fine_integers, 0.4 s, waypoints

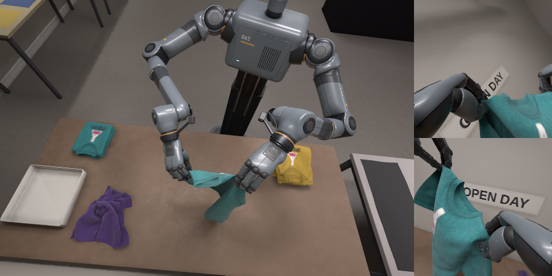R 665 -64 407, 6 54 -84, 94 26 24, 0, tips 17 43 121, 24 56 124, 6 56 124, -13 51 121. L 673 104 559, 50 -15 -85, -80 31 -52, 0, tips 17 -45 121, 24 -58 125, 6 -56 124, -13 -52 121. Base. Camera 877 40 1085, -48 -13 -87, -39 92 7
66498,-6381,40747,-16104,-22688,-7152,0,1711,4272,12079,2430,5598,12449,560,5582,12387,-1288,5054,12096,67321,10438,55859,-15626,22476,-6083,0,1695,-4493,12053,2449,-5808,12469,560,-5588,12368,-1301,-5200,12111,0,0,0

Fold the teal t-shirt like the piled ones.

68679,-8170,42773,-17836,-23531,-7324,0,2018,6203,11162,2328,3977,11742,560,4885,12087,-1300,5092,12097,69276,11062,54528,-16191,21733,-6119,0,2013,-6368,11150,2353,-4143,11761,560,-4913,12055,-1309,-5193,12112,-2,0,2
